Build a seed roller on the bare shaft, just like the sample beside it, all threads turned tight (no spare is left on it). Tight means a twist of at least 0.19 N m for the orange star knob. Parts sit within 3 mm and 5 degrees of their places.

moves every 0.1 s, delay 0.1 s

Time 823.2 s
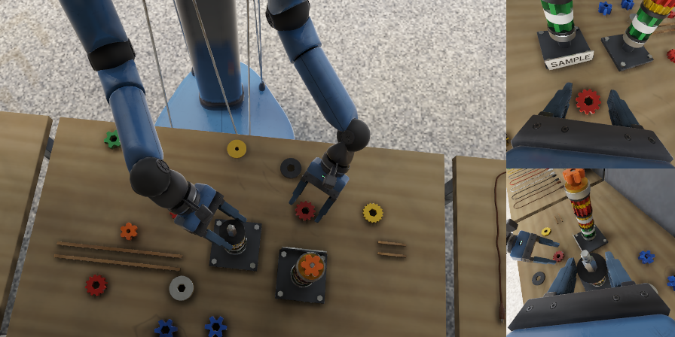C572 R488763292566567466454500411054e421733386 L529802313457567439419500558066e518737415

R500512501 L500512500
R500505500 L500506501
hold
hold
R500499500500500500515 L500499500500500500460
L500499500500500500460
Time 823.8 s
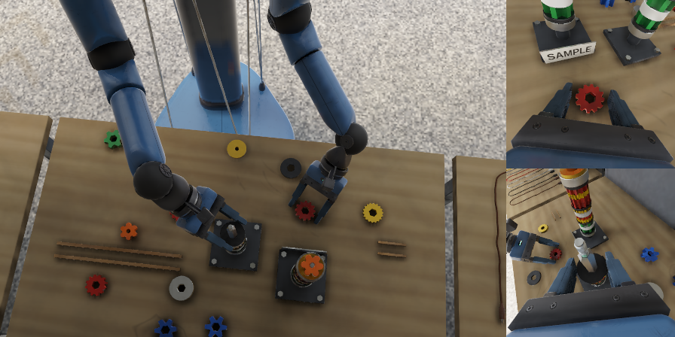C572 R488765292566567465454500411054e421733387 L529805313457567439419500558066e519737414

L500500500500500500460
L500500500500500500460
L500500500500500500460
L500500500500500500490
L500500500500500500490
L500500500500500500490
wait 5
R496496503 L500495500
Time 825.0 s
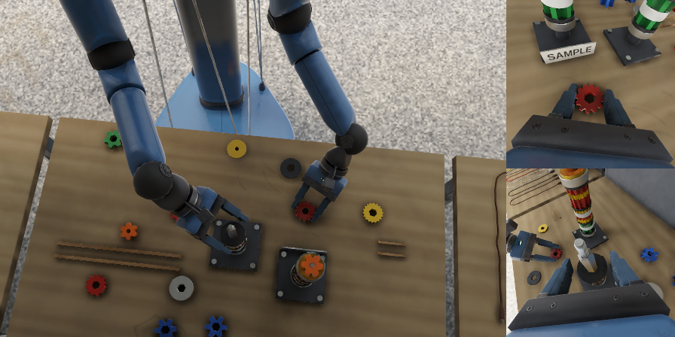C572 R488765292566567465454500411069e421733387 L529805313457567439419500558050e519737414

R491492505 L499488500
R482488509500502500500 L497477500
R473488515500504500500 L495467499
R465502520500508500500 L489460496
R462519522500512500497 L483456493
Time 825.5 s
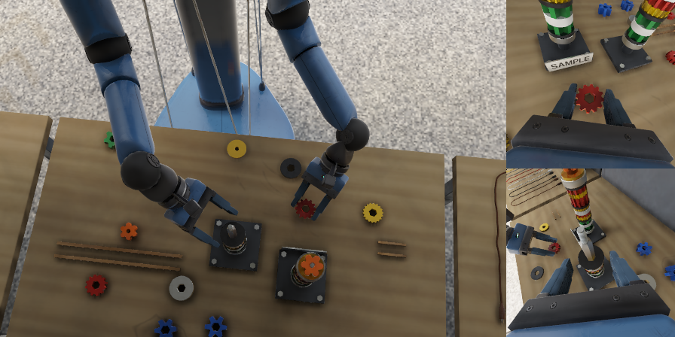C572 R476762299563567461448500415069e416736397 L527791312457567439418500558050e517737418

R463530521500516500500 L479454492
R466535519500518500500 L477455491500501500500
R468538518500518500500 L477457490
R470538517500517500500 L477457490
R475536515500514500500 L476457490
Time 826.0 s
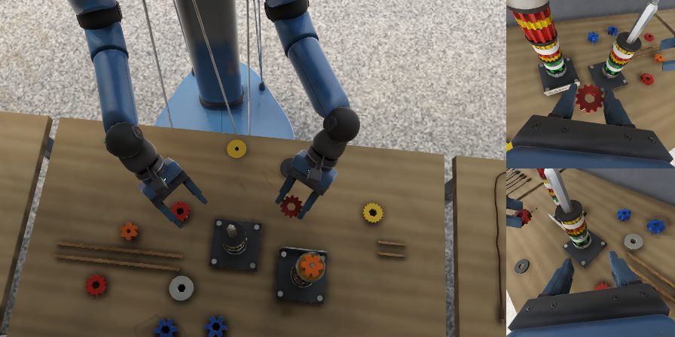C572 R459779308550567445426500433066e409737420 L516768308457567440419501558050e518737418

R480533512500511500500 L475456489500501501500
R487525507500507500500 L474457489
R494517503500503501500 L473460488
R499510500 L470464485
R500506500 L468469482
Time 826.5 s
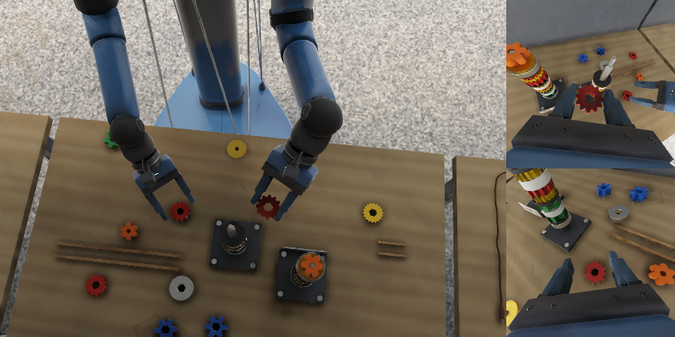C572 R452793313541567438417500445066e408736425 L499743300456567440419500559050e520737408

L468480482500501500500
L471492483
L479499487
L487500492
L492501496
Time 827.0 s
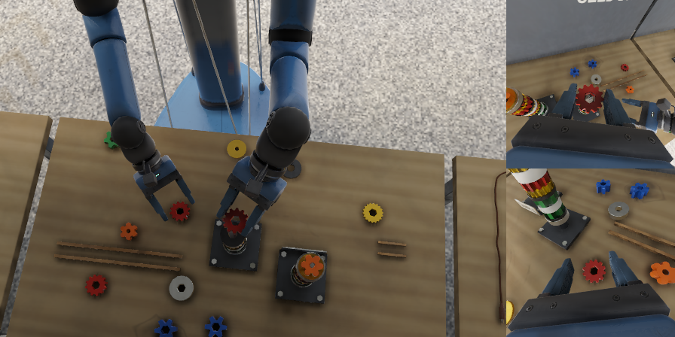C572 R451794313541567438417500445066e408736425 L486738293456567441420500560050e518736398

L496501498
L499500499
hold
hold
L500504500
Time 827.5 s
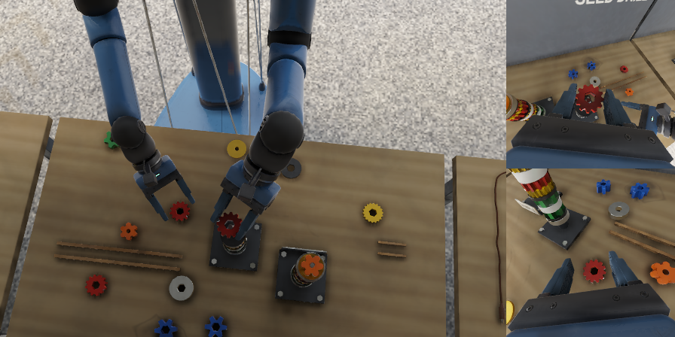C572 R451794313541567438417500445066e408736425 L485739292456567440420500560050e518736397

L500510500
L500517501
L500521501
L500521500
R500501500 L500519500
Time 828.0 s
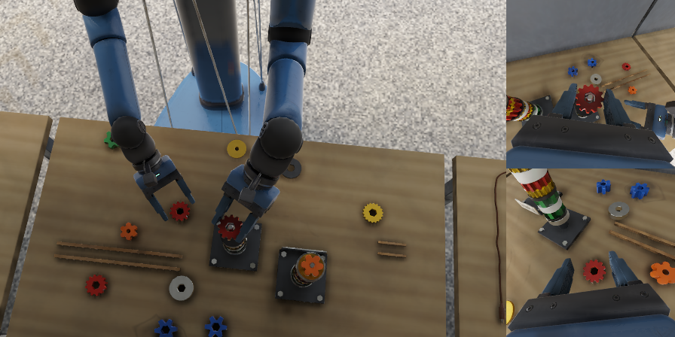C572 R451794313541567438417500445066e408736425 L485749292456567440420500560050e518736401

R500504500 L500519500
R500509500 L500522500
R500517499 L500525500
R500523499 L500526500
R500519499 L500519500
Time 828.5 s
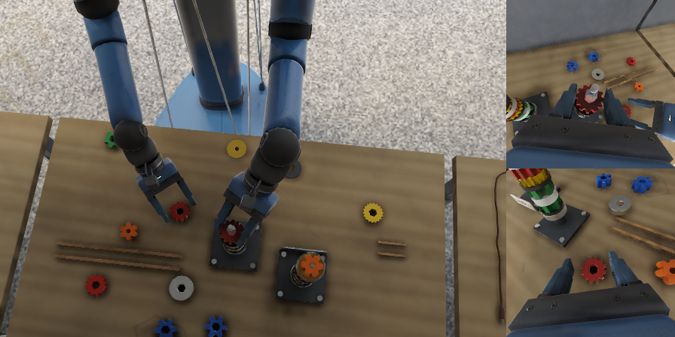C572 R452801313541567438417500444066e409736422 L485761292456567440420500560050e519737404

R500512500 L500511500
R500506500 L500505500
hold
hold
R500500501500500500460 L500499500500500500519
R500500501500500500460
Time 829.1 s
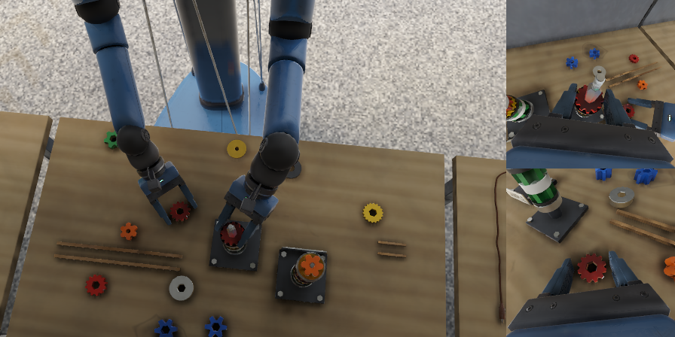C572 R452805312541567438417500445066e409736421 L485764292456567440420500560050e519737405

R500499500500500500460
R500499500500500500460
R500500500500500500490
R500500500500500500490
R500499500500500500490
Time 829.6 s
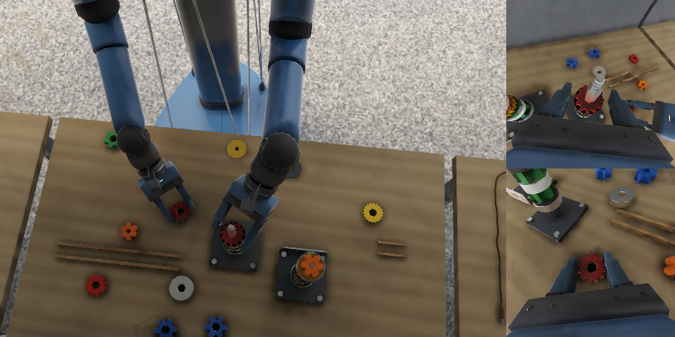C572 R452805313541567438417500445050e409736421 L485764292456567440420500560069e519737405

hold
hold
R500500500
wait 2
R500494500 L502497503
R500486500 L506492508
R502475499 L513487514500499500500
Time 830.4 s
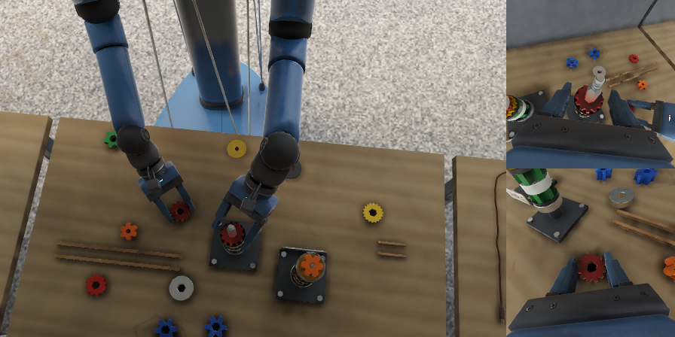C572 R452803312541567438417500445050e409736422 L486763292456567440420500560069e519737406

R505464498500499500500 L521484518500498500500
R511455495500498500500 L533491518500497500500
R515451493500497500500 L544502516500495500497
R518450490500496500500 L548511512500493500500
R520451489500496499500 L549516508500492500500
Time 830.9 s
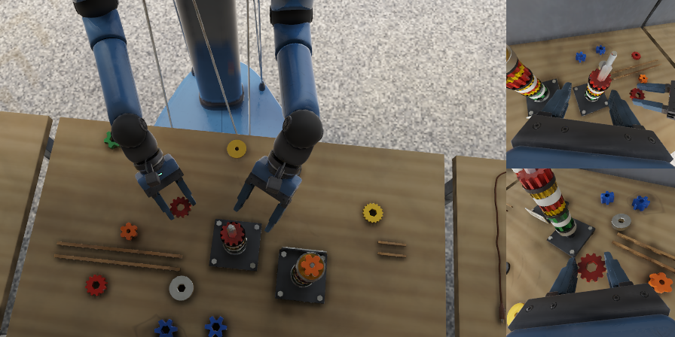C572 R457781310543567440419500442050e409736421 L503759302459567438416500554069e519737416

R521451489500496499500 L549519506500492500500
R521451489500496500500 L549520506500491499500
R521451489500495500500 L549520506500491499500
R522453488500495500500 L548520507500491500500
R526455486500496500500 L549520506500491500500
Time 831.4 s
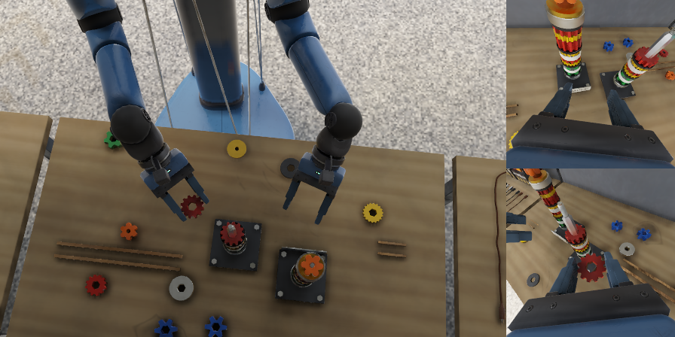C572 R469751303548567444424500435050e413737407 L532771306471566431408500539066e517737418

R529460483500497500500 L549520506500491499500
R532473480500497500500 L549520506501491499500
R531486480500497500500 L548520506501491500500
R524495484 L547521506500492500500
R515500490 L546521506500493499500
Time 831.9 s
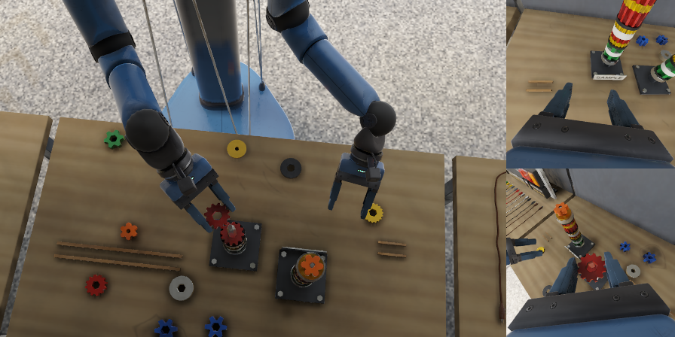C572 R484738294551567446428500431050e423734389 L557781309481567428403499525066e519737413

R508501494 L539521506500494499500
R504500497 L530521505500495499500
L517518502
R500501500 L507514501501498500500
L502508500
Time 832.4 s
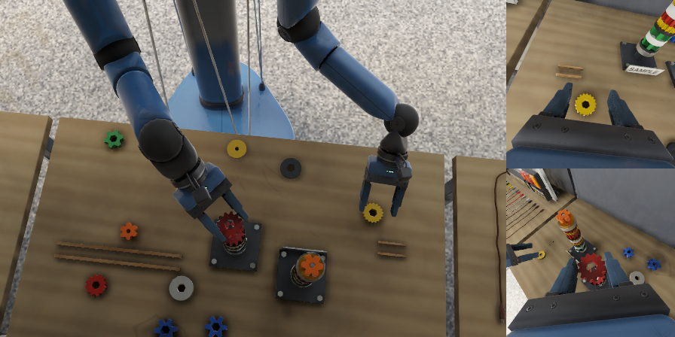C572 R488739291551567446428500431050e424733387 L573792311487567426401500517066e524737408

L500504500
hold
R500499501
L500500501
hold
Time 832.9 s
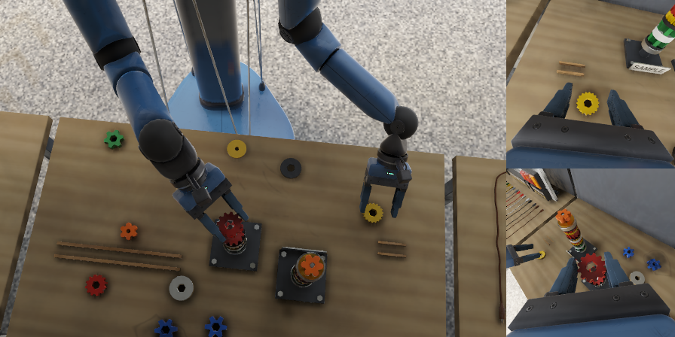C572 R488739292551567446428500431050e424733387 L573794311488567427401500516066e524737408

hold
hold
R500504500
R499509500500499500500
R499515500
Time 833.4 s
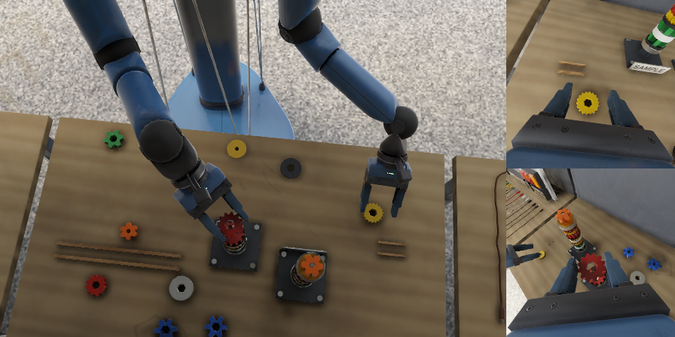C572 R488741291551567447428500431050e424733388 L574794311488567427401500516066e524737408

R500519500
R500520500
R500517500 L500501500
R500517500 L500504500
R500518500 L500509500
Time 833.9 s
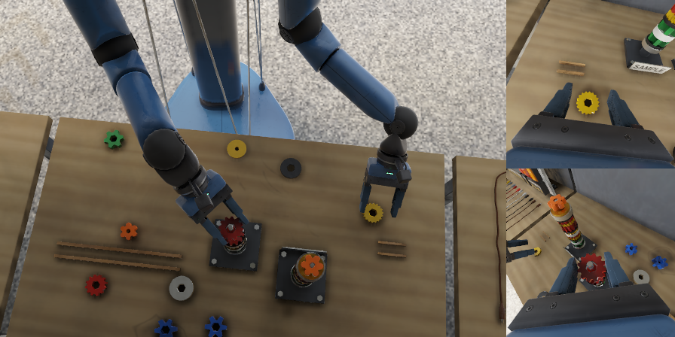C572 R488751291552567447428500430050e422734391 L573795311488567427401500516066e524737407

R499521500 L499517500
R499522500 L499522500499501500500
R500516500 L499519500
R500509500 L500512501
R500504500 L500506501
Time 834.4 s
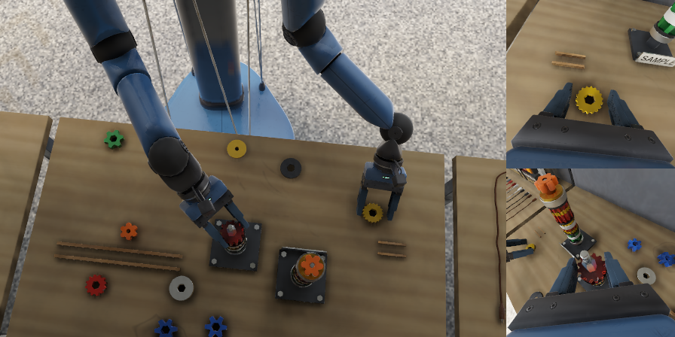C572 R488760291552567447428500430050e421735393 L573804311487566426401500517066e527737405

hold
hold
R500500500500500500519 L500500500501500500460
L499500500501500500460
L500499500500500500460
hold
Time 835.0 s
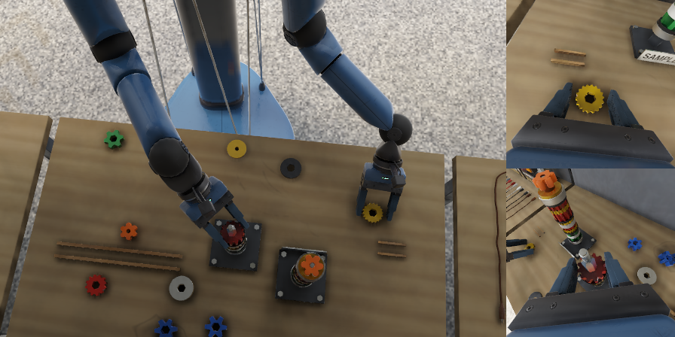C572 R488761291552567447428500430067e421735393 L573805311487567427401500517062e527737405

L500500500500500500460
L500500500500500500460
L500500500500500500490
L500500500500500500490
L500500500500500500490
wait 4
R497496503 L499495500
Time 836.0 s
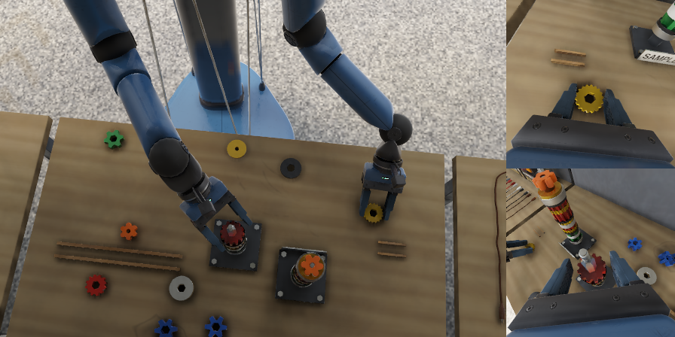C572 R488761291552567447428500430069e421735393 L573805311487567427401500517050e527737405

R493491507 L499488500
R484486511500501500500 L496476499500501500500
R475484512500502500500 L489467499500503500500
R462494504500505500500 L478463496500506500500
R453505494500508500497 L468462494499508500500
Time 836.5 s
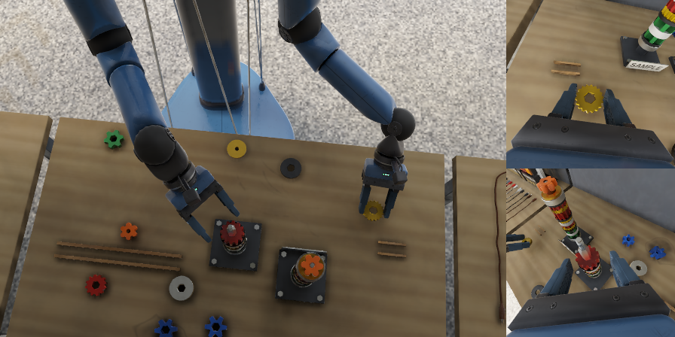C572 R476755295549567445425500433069e417736399 L568791310484567428402500521050e523737409

R451513487500510500500 L462463492499510500500
R452518483500512500500 L459466491500512500500
R454520481500513500500 L459468491500513501500
R455521481500513500500 L458468492500513501500
R454521481500514500500 L458467492500513500500
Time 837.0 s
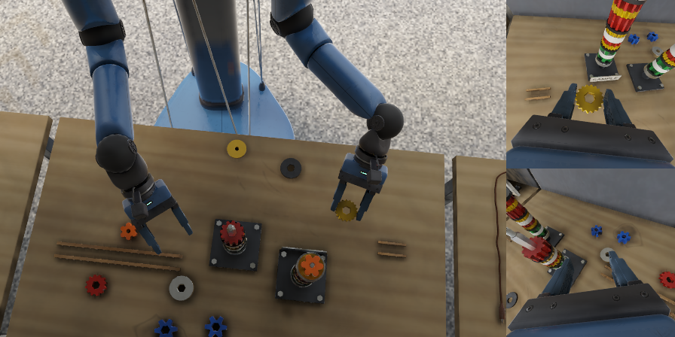C572 R450765286537567435413501451066e413737402 L546772306469567433409500542050e520737412

R454521481500514501500 L458467492500514500500
R454521481499514501500 L457468492499514501500
R453521481499514501500 L457468492499514501500
R454521481500514500500 L458468491500514501500
R455521481500513500500 L459468491500514501500
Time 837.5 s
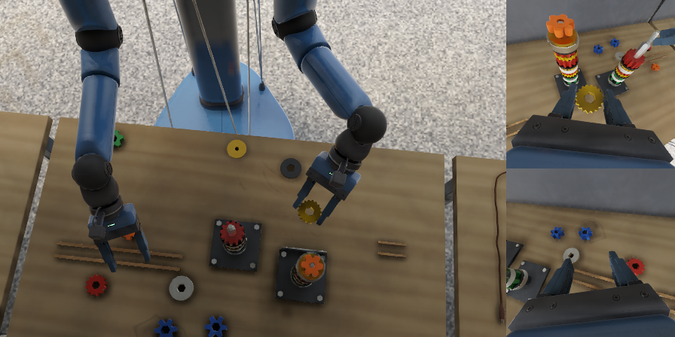C572 R424777276519567428403501476066e412736398 L522754301453567443423500564050e522737406

R455522482500512501500 L458469491500513500500
R456522482500512501500 L457470491500512500500
R463522485500509500500 L455474490500512500500
R471522488500507500500 L454479489500511501500
R482518493 L458487490500508501500
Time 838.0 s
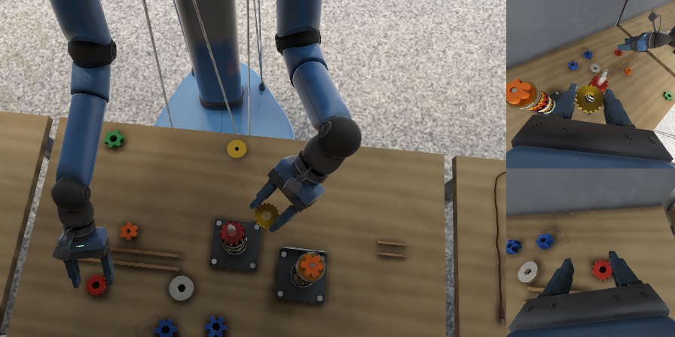C572 R402791267504567426400500495066e409734389 L495739295440567456441500580050e522735393

R493514498500502500500 L464495490500506500500
R498509500 L474499492500504500500
R500504500 L484501495499502501500
R501501500 L492501498499501501500
L496500499
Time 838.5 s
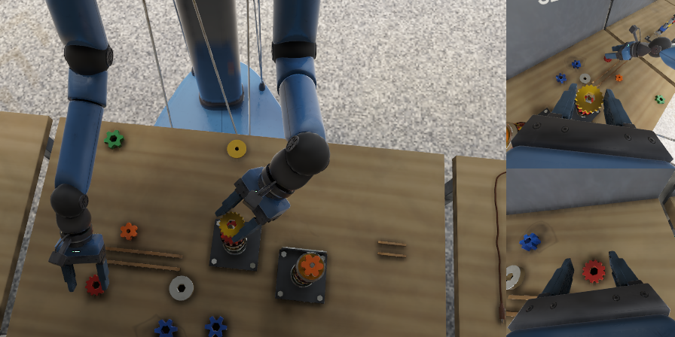C572 R401794266503567426400500496066e409734387 L485739292438567459445500584050e520734388

L498500500
hold
L500500500
hold
hold
L501504501
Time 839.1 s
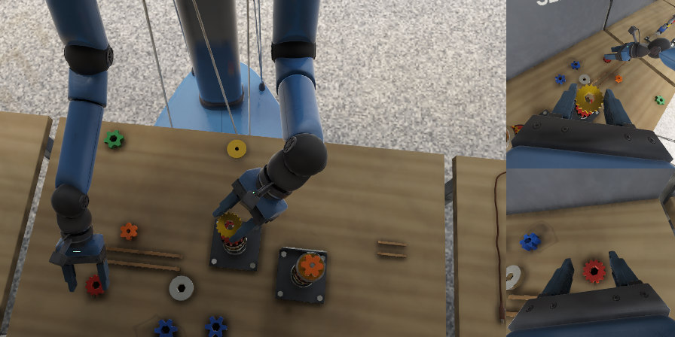C572 R401794266503567426400500496066e409734387 L484739292438567459445500584050e520734388

L501510501
L500518500500499500500
R500500501 L500522500
R500504501 L500521500
R499510500 L500518500
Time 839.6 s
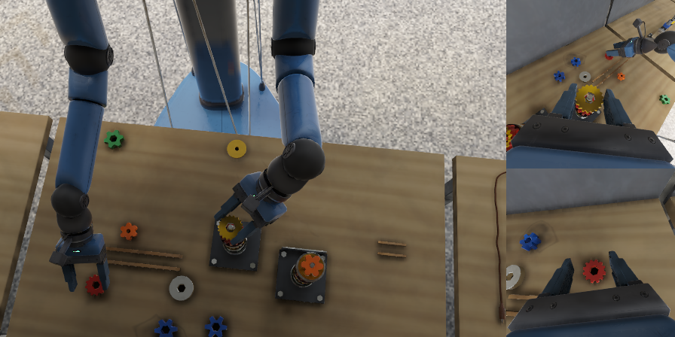C572 R401795267503567426400500496066e409734387 L484748292438567458444500583050e520735392

R499517499 L500520501
R499522499 L500521500
R500519500 L500516500
R500512501 L500511500
R500505501
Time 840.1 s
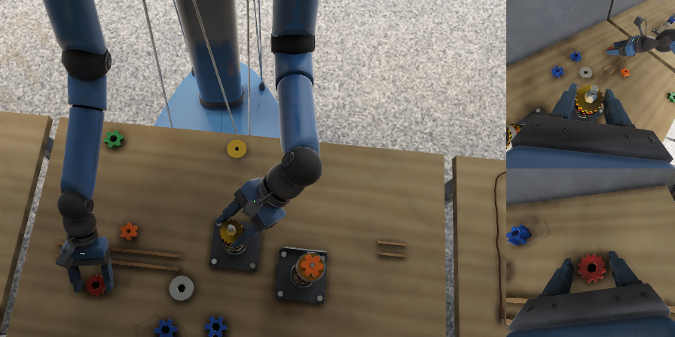C572 R400804266503567426400500496066e408733383 L484757292438567459444500583050e520735394

hold
R500500500
R500500500500501500460 L500500500500500500519
R500500500500501500460
R500500500500500501460
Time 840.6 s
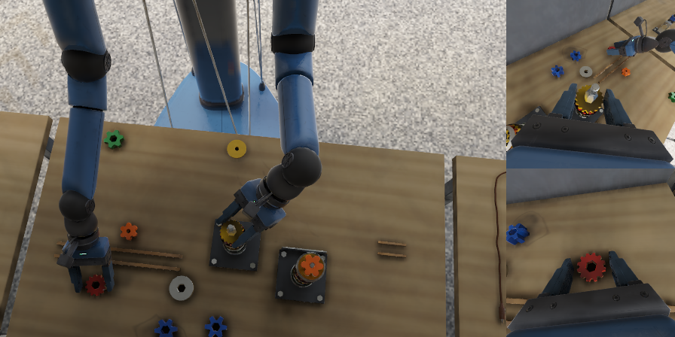C572 R400805266503567426400500497066e408733382 L484758292438567458444500583050e520735394

hold
R500499500500500500460
R500499500500500500490
R500500500500500500490
R500500500500500500490
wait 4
R500494501 L503496503500500500503
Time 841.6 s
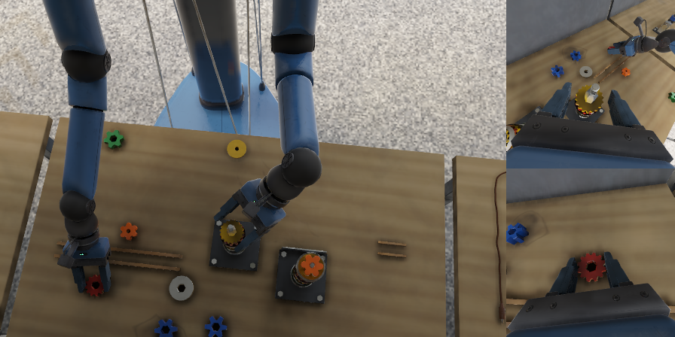C572 R400805266502567426400500497050e408733382 L484758292438567458444500583069e520735394

R501487501 L508492506
R505477502500499500500 L515488512500501500500
R510468503500497500500 L521486519500502500500
R520463508500495500500 L526497528500505500500
R531462511500493500500 L528512536500508500500
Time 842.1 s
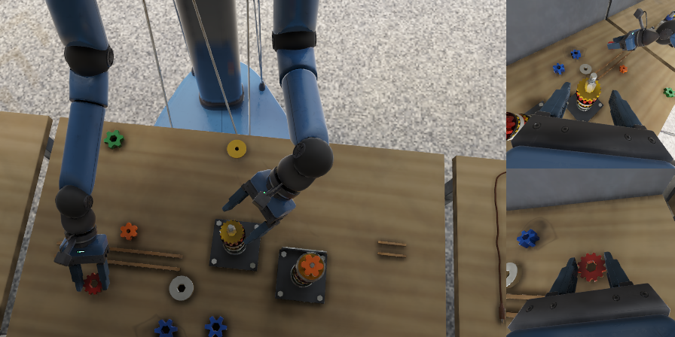C572 R405791268505567426400500492050e410735389 L494754301437567461448500585072e521736400

R537464513500491500500 L527522538500510500500
R539466513500490499500 L524528537500511500500
R540467513500489499500 L522531536500512500500
R541468513500488500500 L521532536501513499500
R541469514500488500500 L520532536501513499500
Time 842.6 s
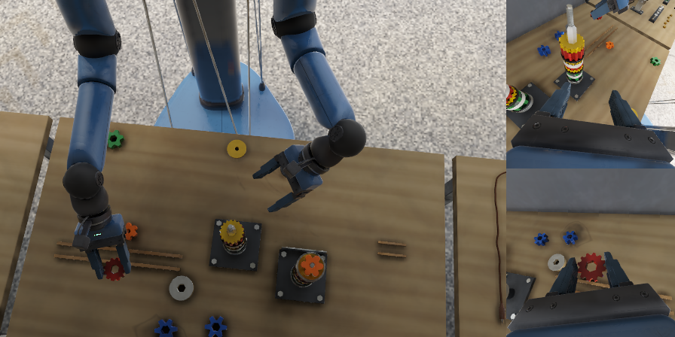C572 R424774275518567428403500476050e412736397 L506767319430566473464500593072e520737410

R541468514500488499500 L521532536500513500500
R542468514500487499500 L521533536500512500500
R542468514500487500500 L520533534501511499500
R541468514500488500500 L517531528501509499500
R541468514500488500500 L513528521500506500500
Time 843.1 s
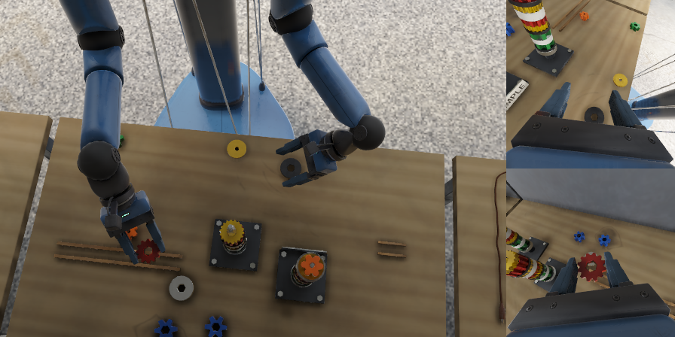C572 R447756283533567434411500455050e414736398 L517785339426567490486500599072e519737412

R542469514500488500500 L508522512500504499500
R543471513500489499500 L503515505
R545475512500490499500 L501509501
R546479510500490500500 L500505501
R543487507500492500500 L500502500
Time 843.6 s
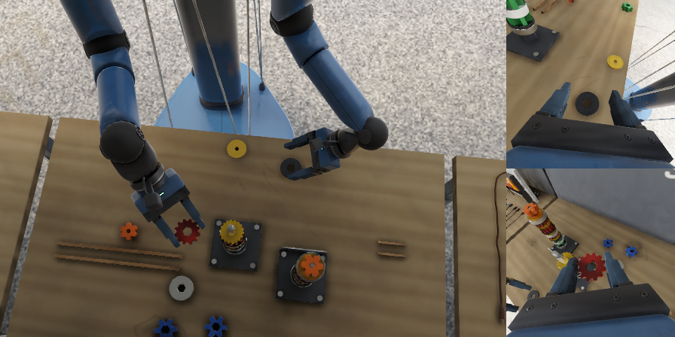C572 R471740290546567442422500437050e419735391 L520794343426567493491500600072e520737412

R537494504500494499500 L500501500
R527499502
R518501501500498500500
R510501500
R504501500
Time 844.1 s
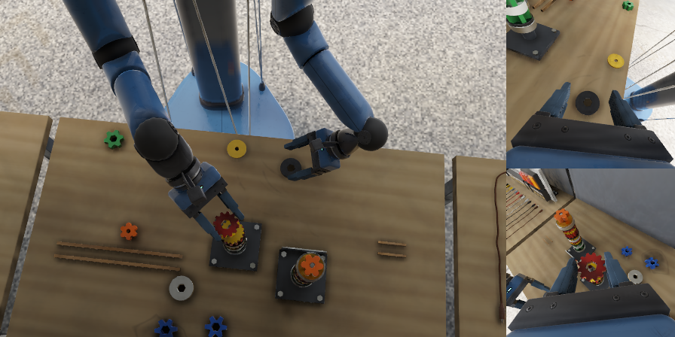C572 R487738291551567446428500431050e424733387 L520795343426567493491500600072e520737412

hold
hold
R500500500
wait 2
R500503500500499500500
R500508500500498500500
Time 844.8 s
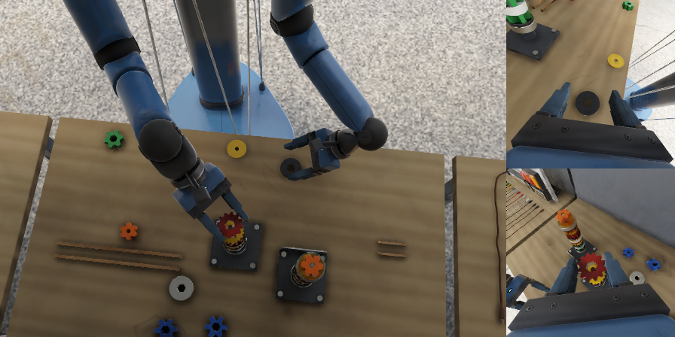C572 R488740291552567447428500430050e424733387 L520795343426567493491500600072e520737412

R500516500
R500521500 L500500500
R499520500 L500504500
R500517500 L500510500
R500517501 L500517500
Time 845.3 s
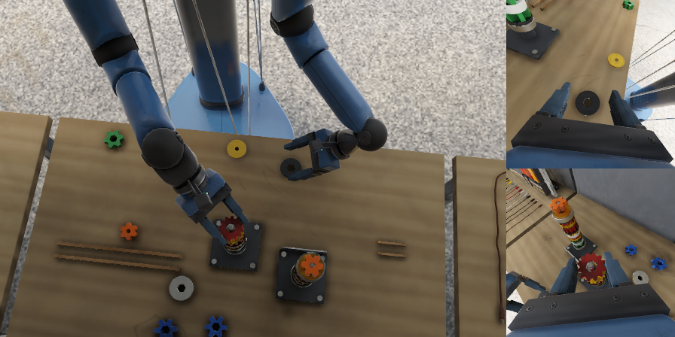C572 R488749291552566447429500430050e422734390 L520798343426567493491500600072e520737411

R500517501 L499522500
R500516499 L500519499
R500509499 L501512499
L500506500
R500500500
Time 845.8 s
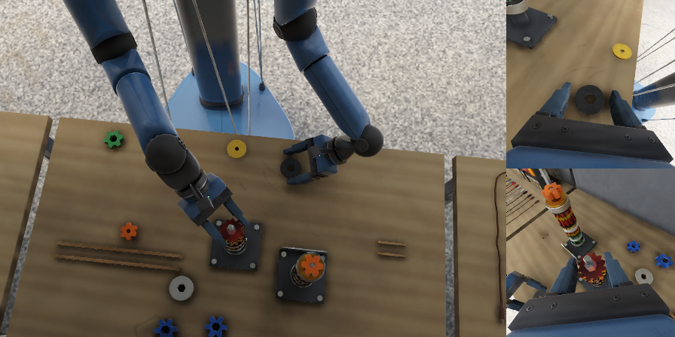C572 R488755292552567447429500430050e421735392 L520805343426567493491500600072e522737409

hold
R500500500500500500519 L500499501500500500460
L500500501500500500460
L500500500500500500460
hold
L500499500500500500460
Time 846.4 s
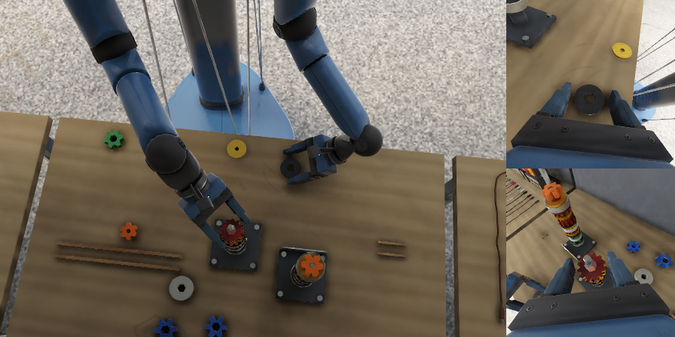C572 R488755291552567447429500430069e421735392 L520805343426567493491500600055e522737409

L500500500500500500490
L500500500500500500490
L500500500500500500490
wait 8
R497496503500500500505 L500494500
R493491506 L499486500
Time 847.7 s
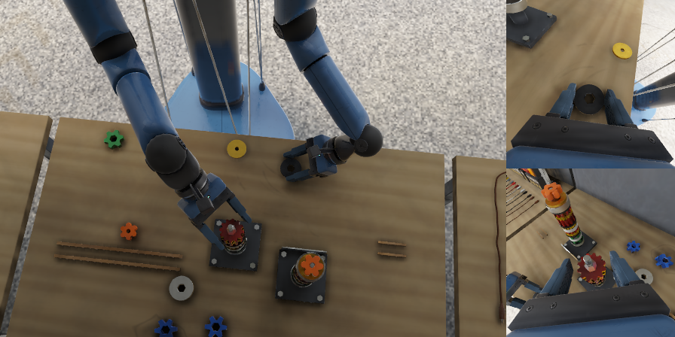C572 R488755292552567447429500430069e421735392 L520805343426567493491500600054e521737409

R484487510 L498475497500499500500
R474486512500501500500 L495465493
R463497504500503500500 L490458486500499501500
R455511493500504500500 L486456479500498501500
R454521485500505500500 L484456473500498500500
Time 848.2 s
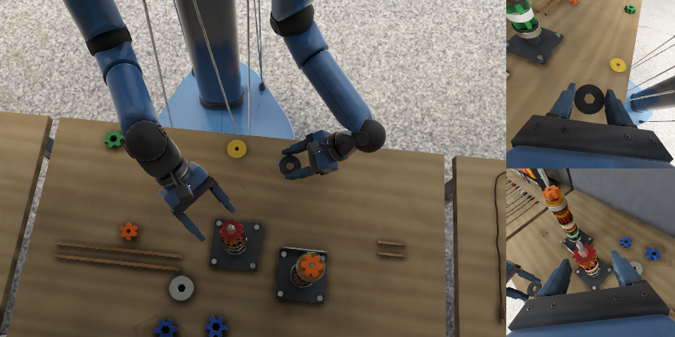C572 R471753294550567445426500432074e416736399 L516785337426567491489500599054e520737411

R457526480500505500500 L483457471500498501500
R460530478500505500500 L483458470500497501500
R464531476500506500500 L483458470500497501500
R473534473500507500500 L482458471500497501500
R484536470500506501500 L482459471500497500500
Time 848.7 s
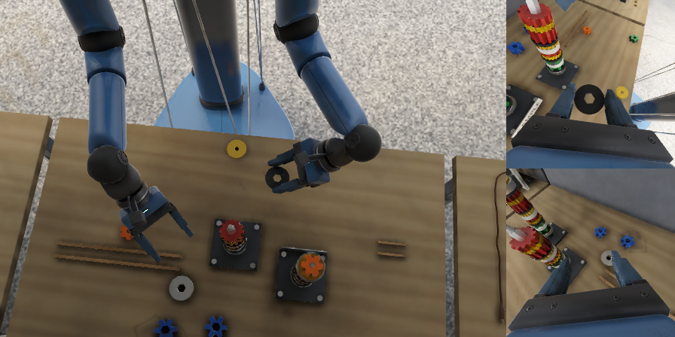C572 R451767283545567441420500439074e414736396 L507764323427567489484500599054e523736402

R498537468500506501500 L482459470499497500500
R510536467500506500500 L481460469499497501500
R515534472500504500500 L478464468500497501500
R514530479500503500500 L475469467500497500500
R509523488 L473480468
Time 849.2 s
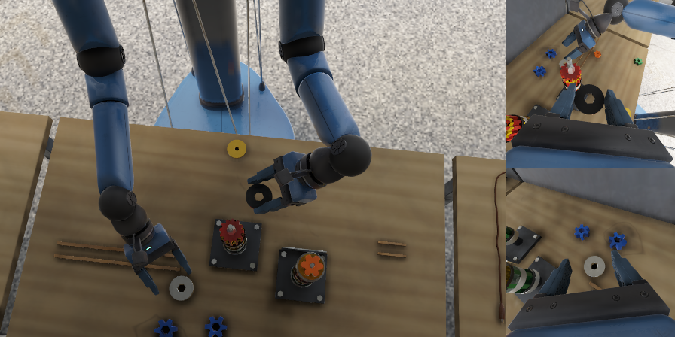C572 R453787267539567437415500447074e417732380 L496742305427567484479500598054e524733385

R504516496 L474489472
R501509500 L480497480500499501500
R501504501 L487501487
L493502493499499500500
R501500500500501501500 L497501497
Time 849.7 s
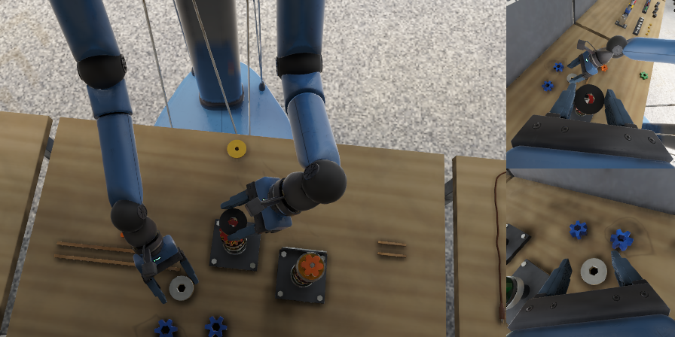C572 R454794265539567437415501448074e418730377 L485739293427567483477500597054e522730377

L499500499
R500500500500500500500
hold
hold
hold
